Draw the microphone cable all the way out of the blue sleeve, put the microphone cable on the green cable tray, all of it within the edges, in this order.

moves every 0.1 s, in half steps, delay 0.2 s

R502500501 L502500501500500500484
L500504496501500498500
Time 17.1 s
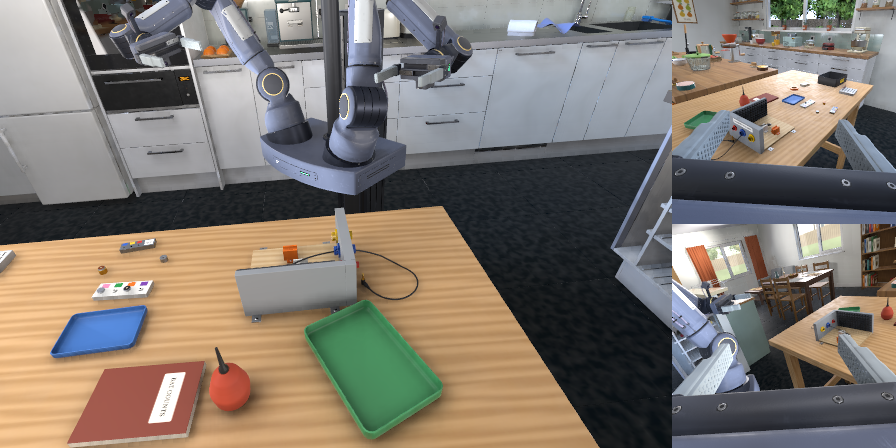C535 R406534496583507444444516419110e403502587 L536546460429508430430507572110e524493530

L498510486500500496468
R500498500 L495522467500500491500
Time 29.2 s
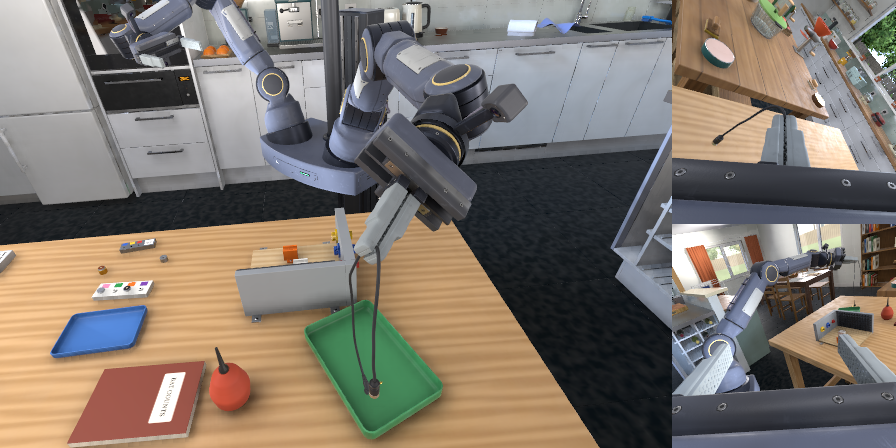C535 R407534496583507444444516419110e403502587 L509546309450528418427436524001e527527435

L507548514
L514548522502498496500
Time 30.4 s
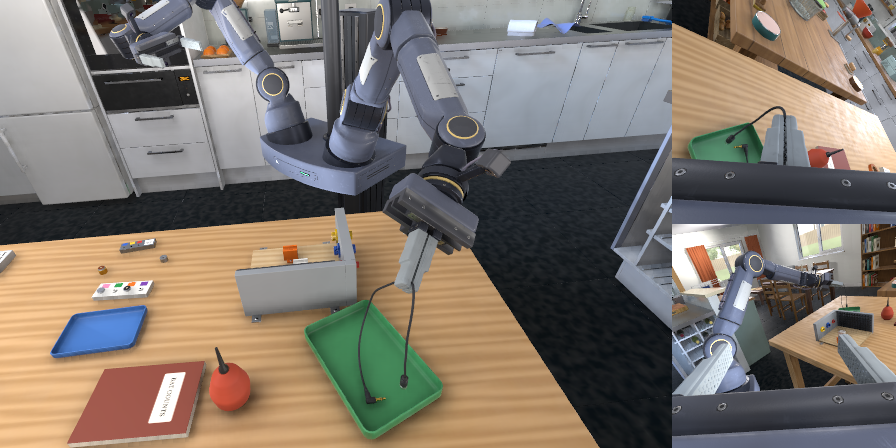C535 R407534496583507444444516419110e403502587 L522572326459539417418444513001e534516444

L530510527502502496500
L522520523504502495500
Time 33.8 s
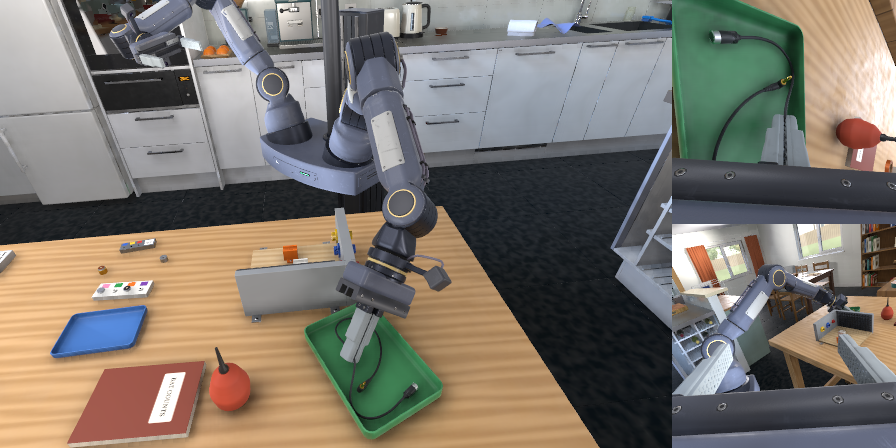C535 R407534496583507444444516419110e403502587 L504611330458568441430434474001e519531432

hold
hold
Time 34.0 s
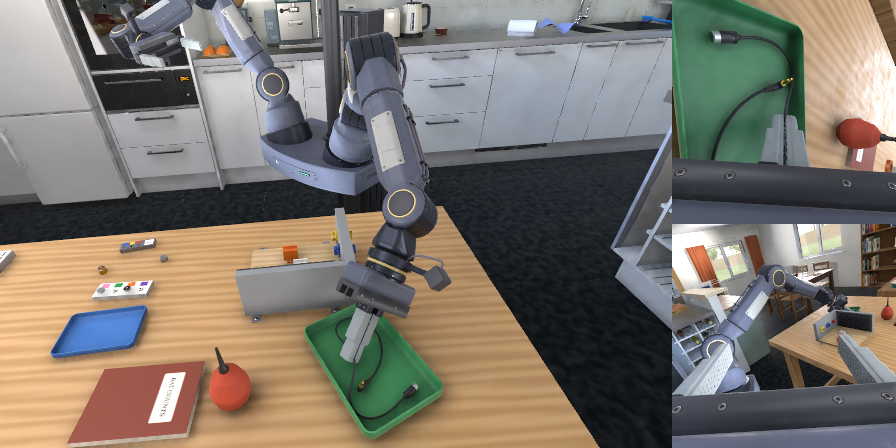C535 R407534496583507444444516419110e403502587 L504611330458568441430434474001e519531432

hold
hold
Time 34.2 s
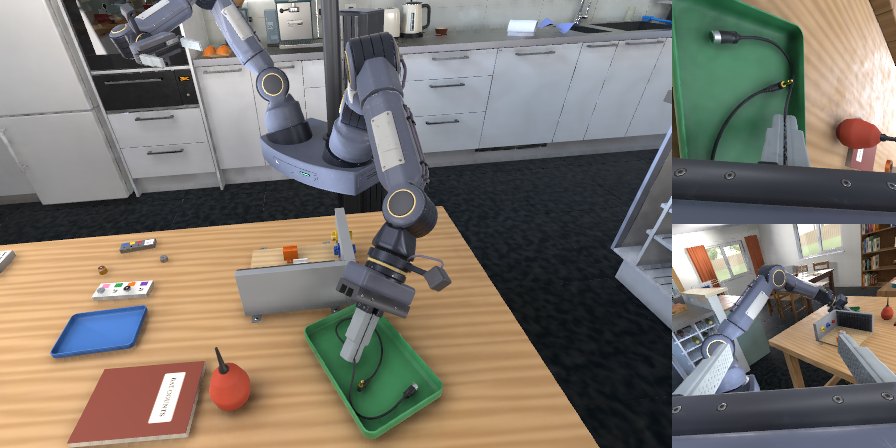C535 R407534496583507444444516419110e403502587 L504611330458568441430434474001e519531432

hold
hold
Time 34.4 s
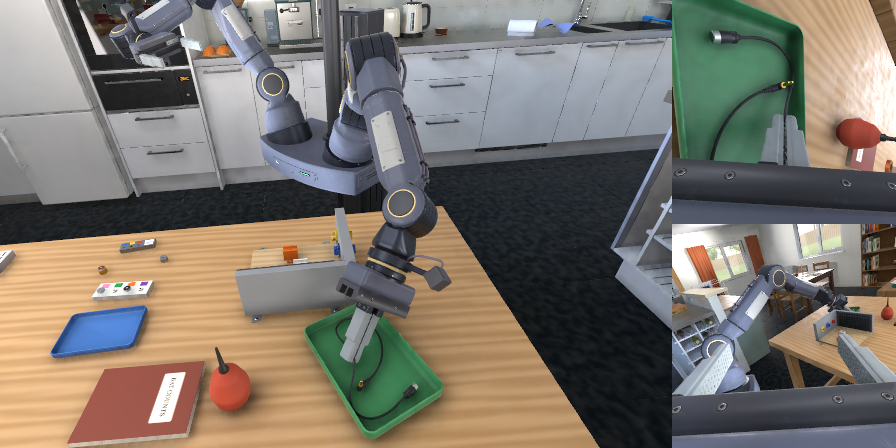C535 R407534496583507444444516419110e403502587 L504611330458568441430434474001e519531432

hold
hold
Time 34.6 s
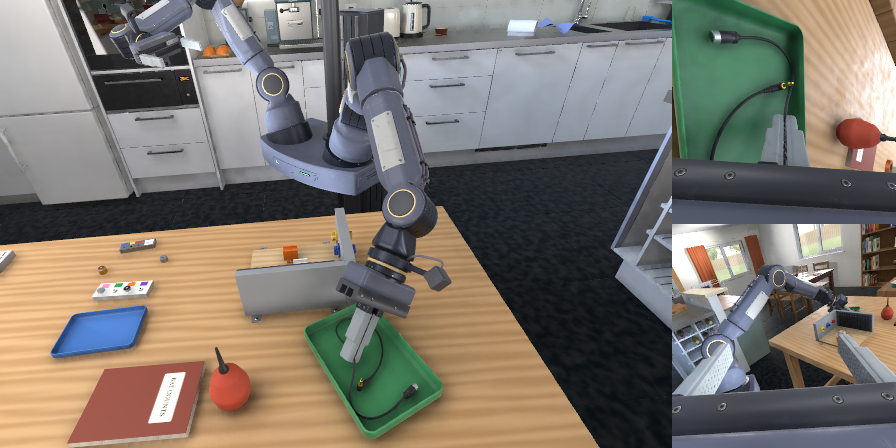C535 R407534496583507444444516419110e403502587 L504611330458568441430434474001e519531432

hold
hold
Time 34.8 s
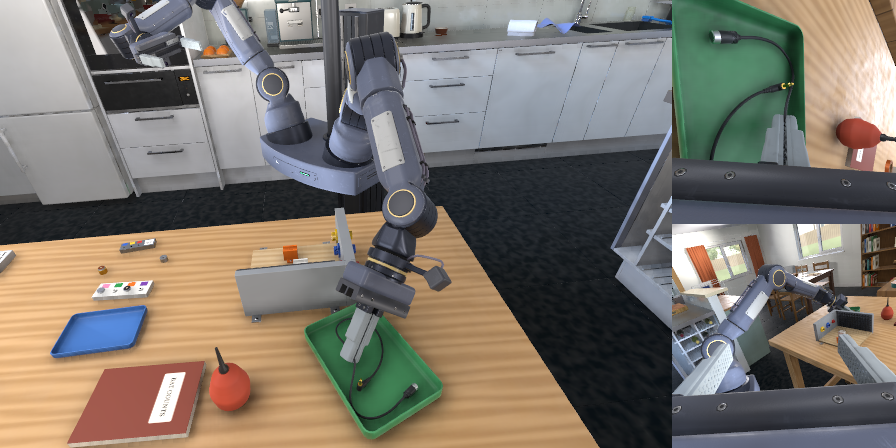C535 R407534496583507444444516419110e403502587 L504611330458568441430434474001e519531432

hold
L499496502499500502512
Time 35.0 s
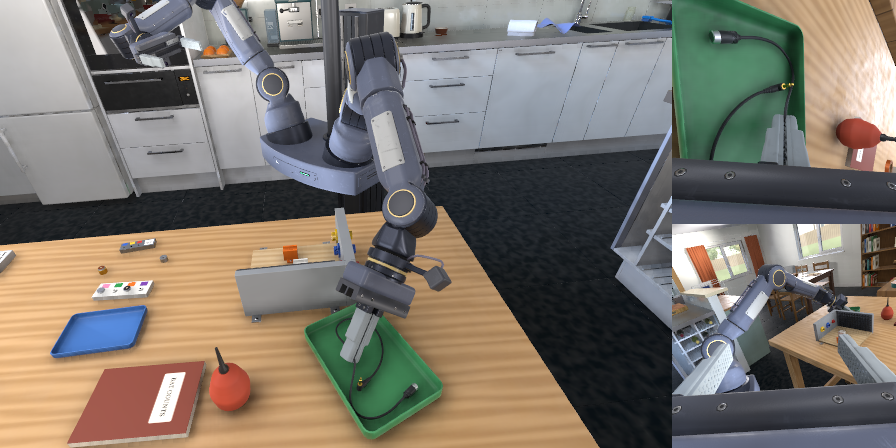C535 R407534496583507444444516419110e403502587 L504611330458568441430434474001e519531432

hold
L501498503500500500500
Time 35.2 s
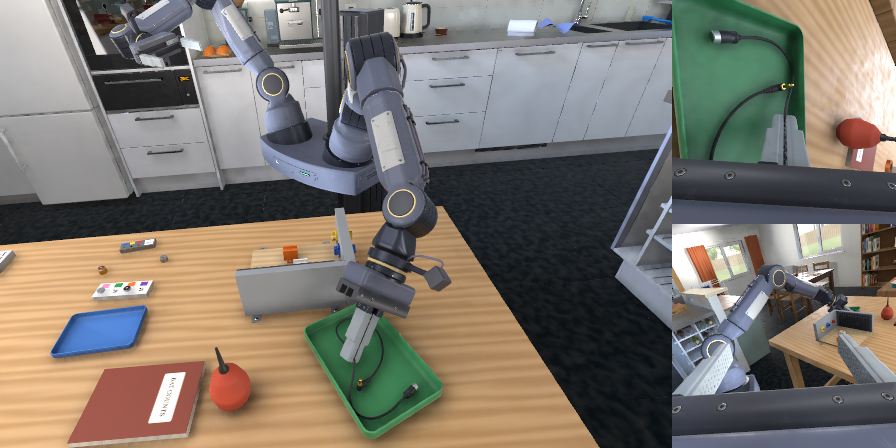C535 R407534496583507444444516419110e403502587 L504611330458568441430434474001e519531432

hold
hold
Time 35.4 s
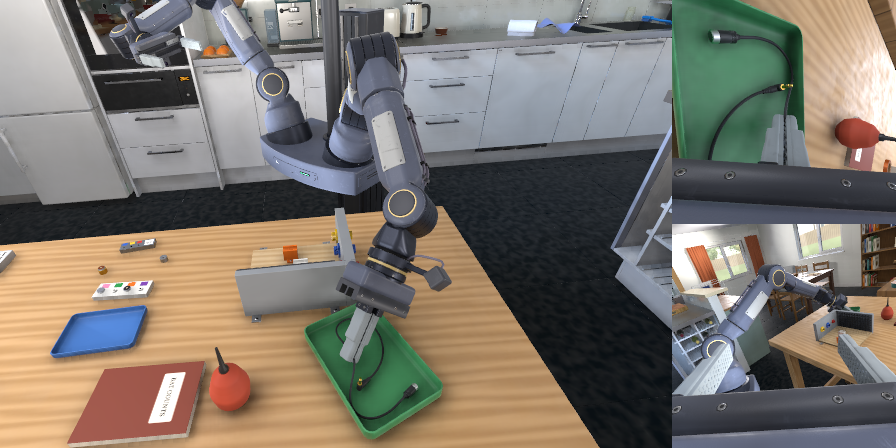C535 R407534496583507444444516419110e403502587 L504611330457568441430433474001e520531432

hold
hold
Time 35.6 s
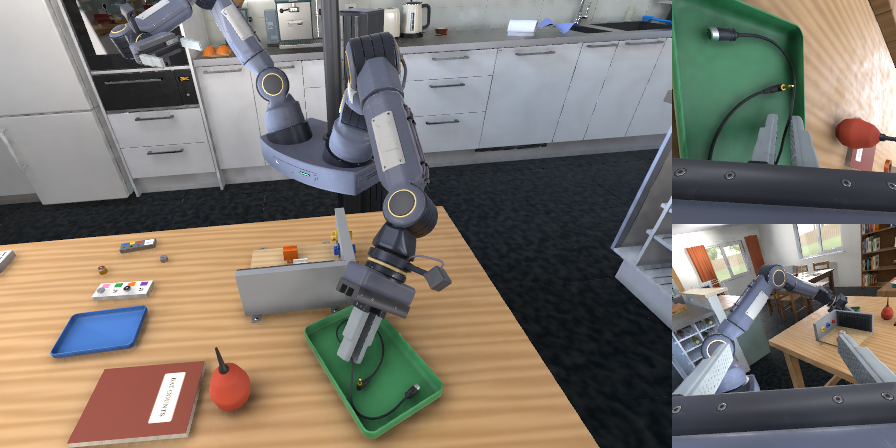C535 R407534496583507444444516419110e403502587 L504611330457568441430434474013e520531432

L503492503
L504486506
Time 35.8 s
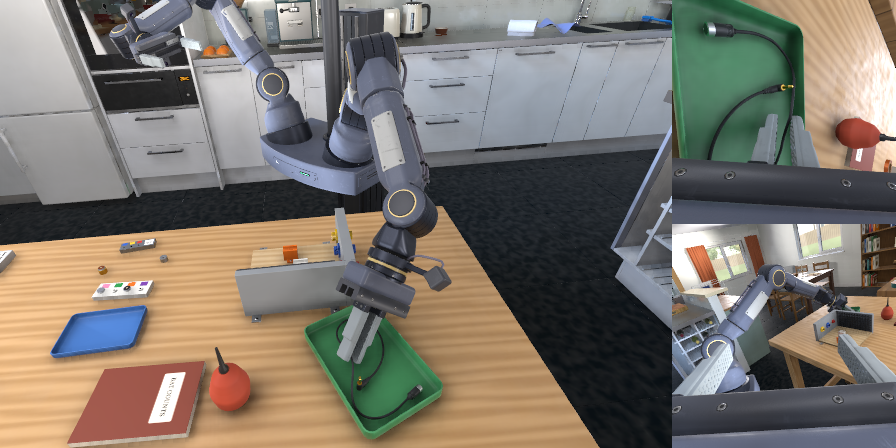C535 R407534496583507444444516419110e403502587 L504611330457568441430434474013e520531432

L504472511497500503500
L507458514494500504515
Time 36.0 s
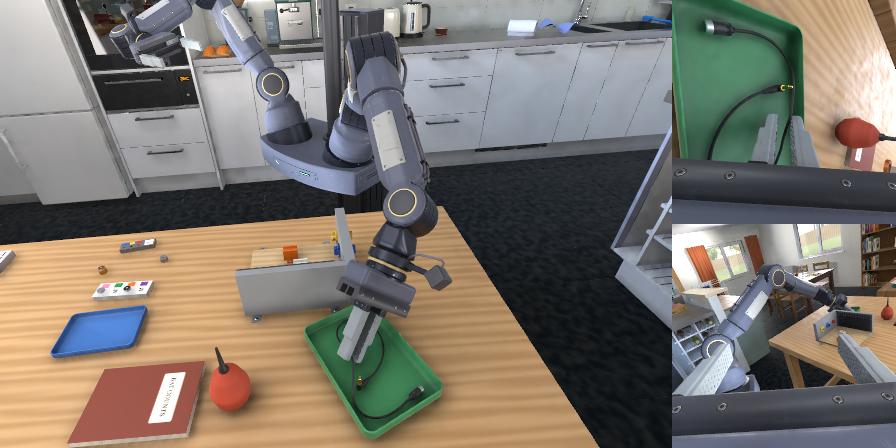C535 R407534496583507444444516419110e403502587 L504610330457568441430434474013e520531432

L511440514490500507500
L510422516488500508527
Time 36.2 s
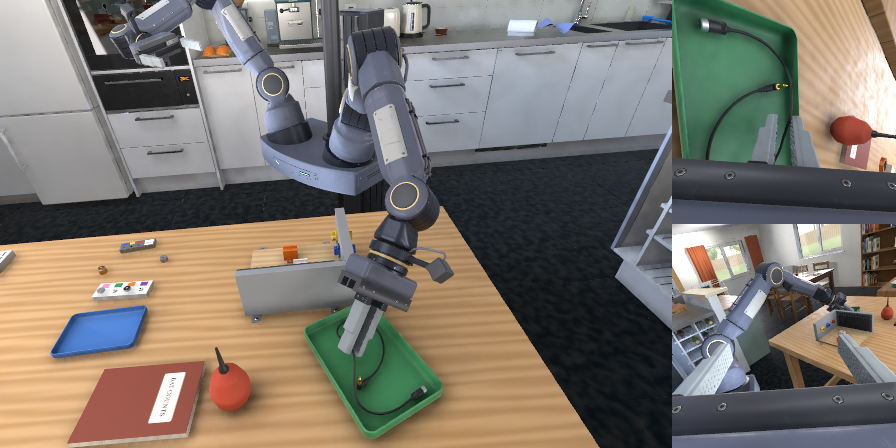C535 R407534496583507444444516419110e403502587 L504607331457567440431432475013e520529433

L510410516487500509500
L509404515484500510500
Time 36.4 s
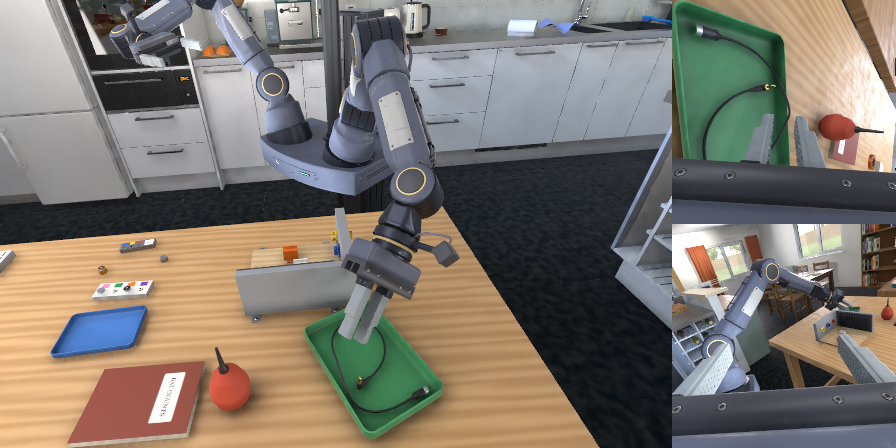C535 R407534496583507444444516419110e403502587 L505602332455564438432430477021e523525436

L509412513487500509500
L508426512490500508500
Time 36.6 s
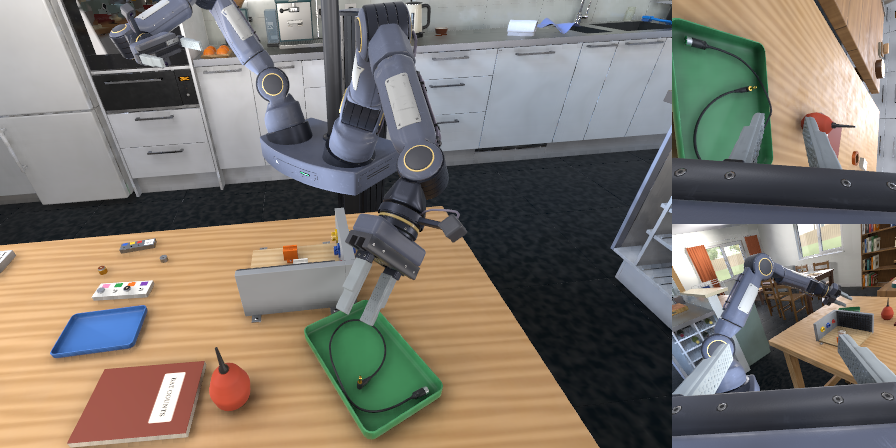C535 R407534496583507444444516419110e403502587 L507590334453558434435426481040e525519440

L505448509492502507500
L504468506494502504500
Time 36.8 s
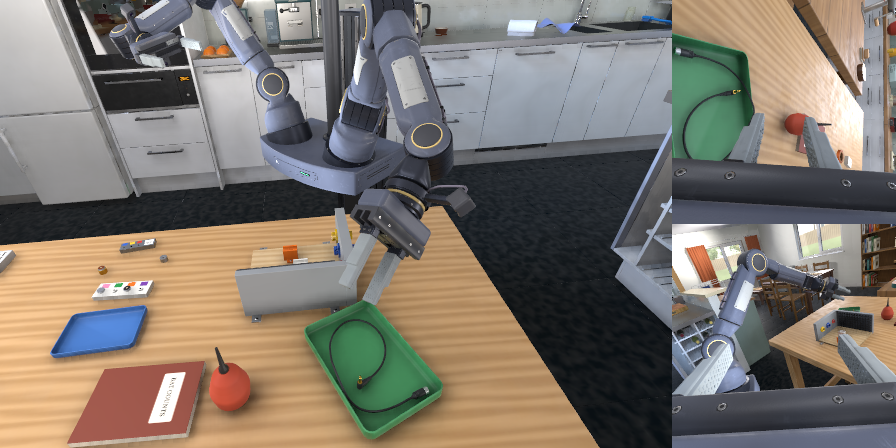C535 R407534496583507444444516419110e403502587 L508581335451554431438423485040e527515444

L501484503497500501500
hold
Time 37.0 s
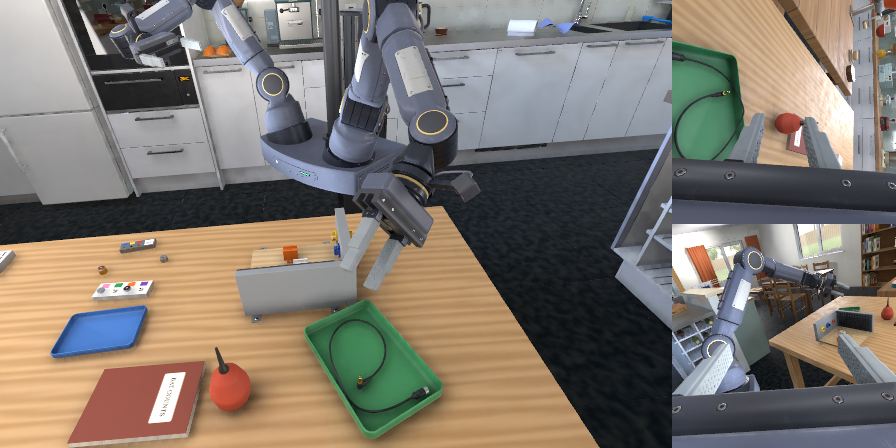C535 R407534496583507444444516419110e403502587 L508577336449551430439422487040e529513446

hold
hold
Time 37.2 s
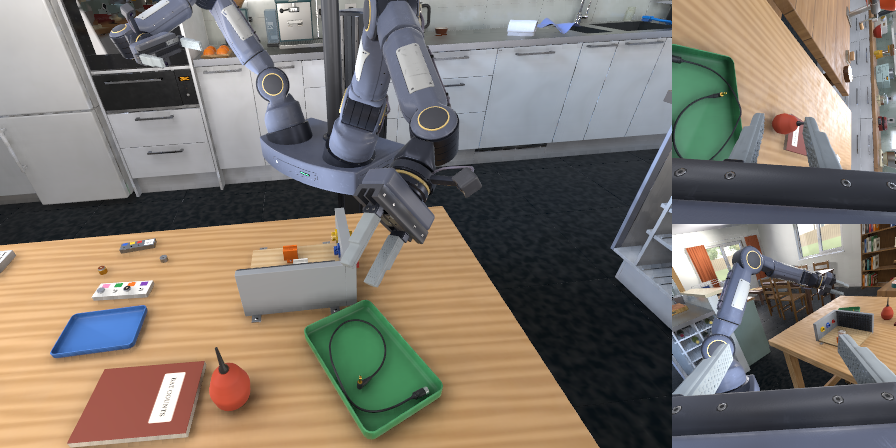C535 R407534496583507444444516419110e403502587 L508575336449550430439421488040e529512447

hold
L501498503
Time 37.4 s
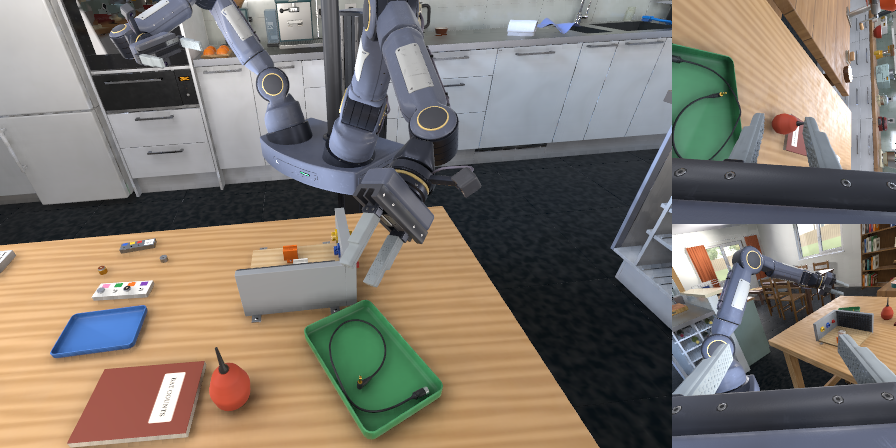C535 R407534496583507444444516419110e403502587 L508575336450550430439421487040e529512447

hold
hold
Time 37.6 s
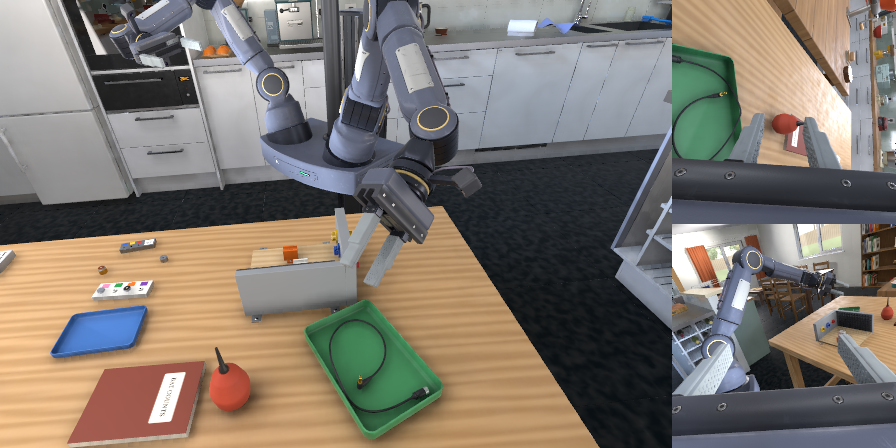C535 R407534496583507444444516419110e403502587 L508575336449550430439421487040e529512447

hold
hold
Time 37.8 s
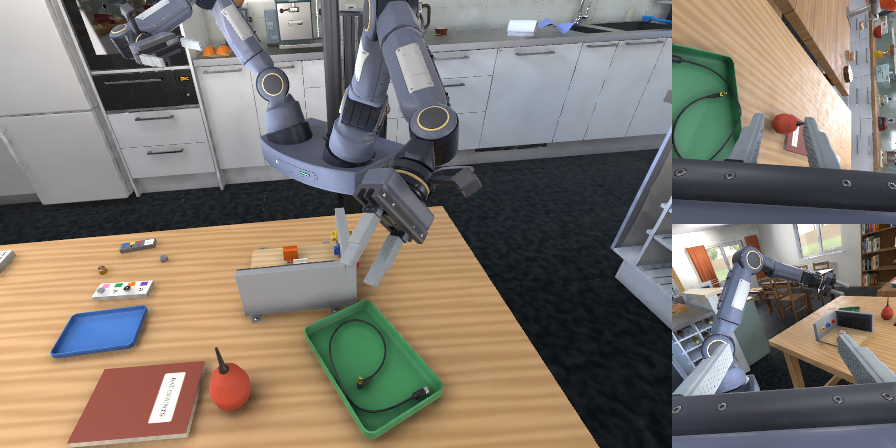C535 R407534496583507444444516419110e403502587 L508576336449550430439421487040e529512447

hold
hold
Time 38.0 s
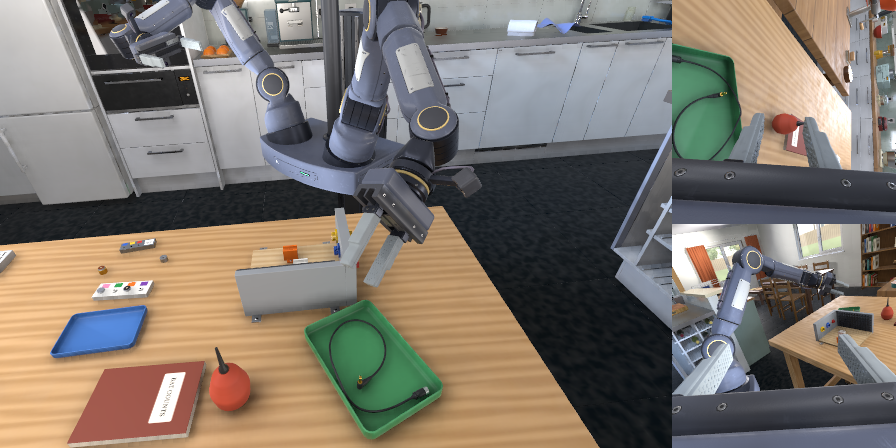C535 R407534496583507444444516419110e403502587 L508576336449550430439421487040e529512447

hold
hold
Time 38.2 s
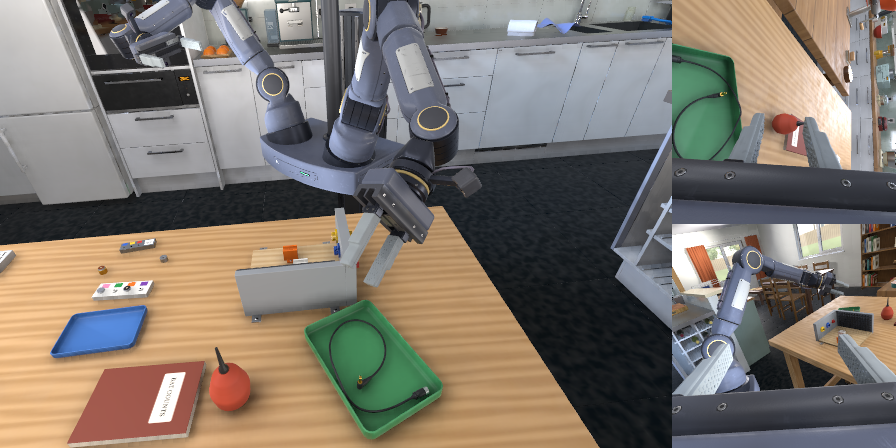C535 R407534496583507444444516419110e403502587 L508576336449550430439421487040e529512447

done
